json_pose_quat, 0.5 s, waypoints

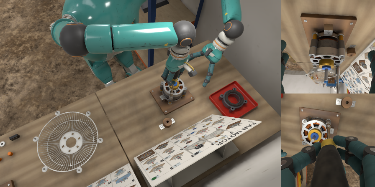R 524 -48 251, 1 1 -100, -6 -100 -1, 15, tips 0 -17 145, 12 15 146, -12 16 146. L 527 108 134, -13 -56 -82, 97 -24 1, 126, tips 0 75 146, 12 -74 147, -12 -74 147. Base. Camera 762 -419 930, -36 30 -88, 68 73 -3
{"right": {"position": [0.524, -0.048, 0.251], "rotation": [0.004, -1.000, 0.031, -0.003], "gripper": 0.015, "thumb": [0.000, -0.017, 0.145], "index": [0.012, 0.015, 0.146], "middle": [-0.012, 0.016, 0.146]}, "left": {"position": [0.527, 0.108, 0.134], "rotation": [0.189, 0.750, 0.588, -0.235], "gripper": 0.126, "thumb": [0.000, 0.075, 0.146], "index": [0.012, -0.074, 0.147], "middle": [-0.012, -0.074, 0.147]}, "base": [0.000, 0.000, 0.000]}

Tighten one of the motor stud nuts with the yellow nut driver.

{"right": {"position": [0.526, -0.050, 0.253], "rotation": [0.001, -0.872, -0.490, 0.000], "gripper": 0.000, "thumb": [0.000, 0.003, 0.136], "index": [0.012, 0.000, 0.140], "middle": [-0.012, 0.002, 0.140]}, "left": {"rotation": [0.188, 0.750, 0.589, -0.236], "thumb": [0.000, 0.076, 0.146], "index": [0.012, -0.073, 0.146], "middle": [-0.012, -0.073, 0.147]}}
